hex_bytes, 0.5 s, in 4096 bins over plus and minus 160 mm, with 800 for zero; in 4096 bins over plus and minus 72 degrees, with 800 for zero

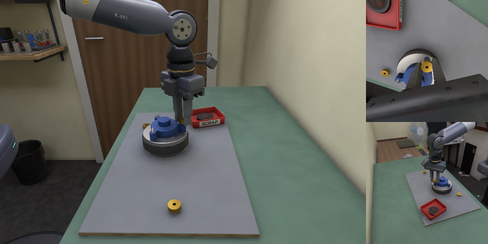R -7 271 544, 1 100 0, 67 0 -74, 24. Camera 365, -1 46 89, 100 3 0

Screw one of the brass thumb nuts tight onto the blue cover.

80E8017FE7FE8005FDAD1
